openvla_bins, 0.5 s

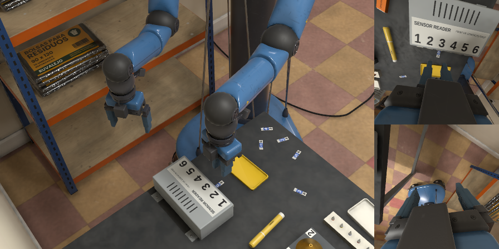R -162 -2 1399, 7 64 77, -96 -17 23, 94. L 89 108 1240, 7 64 77, -62 -58 54, 24. Camera 1137, -7 -64 -77

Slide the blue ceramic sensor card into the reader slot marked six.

128 128 128 128 128 128 255 134 152 167 128 128 128 65
